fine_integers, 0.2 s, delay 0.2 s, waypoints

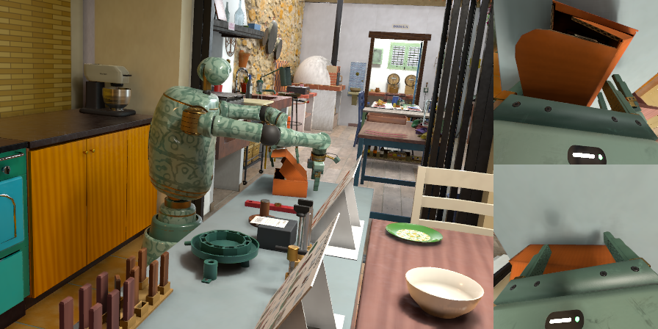R 638 -20 839, -1 25 -97, 5 -97 -25, 100. L 498 59 905, 22 -14 -97, 97 -2 22, 110. Base. Camera 413 -2219 1372, -4 98 -21, 100 6 7
63819,-1988,83944,-28874,-681,126,10018,49778,5936,90545,20742,20053,914,11000,0,0,0

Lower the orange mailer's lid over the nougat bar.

62650,-1877,88474,-30531,319,530,9869,49718,5942,90188,20841,20166,734,10998,7,39,1
